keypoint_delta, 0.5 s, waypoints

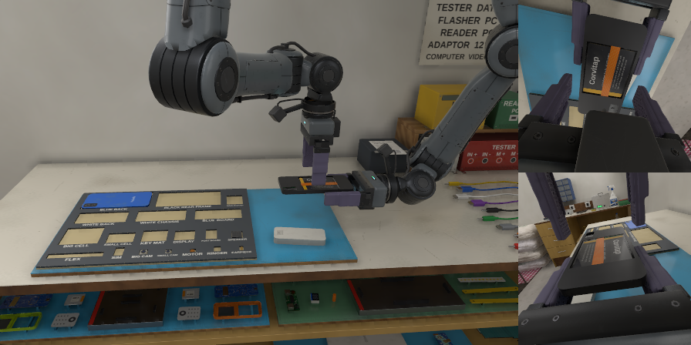R 152 400 813, -100 0 -10, -10 0 100, 77. L 123 352 811, 1 100 0, 10 0 -100, 86. Base. Camera 499, 1 40 91, 100 -1 0

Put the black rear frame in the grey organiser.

R500500500499499514502499485 L500519498500501501500501501
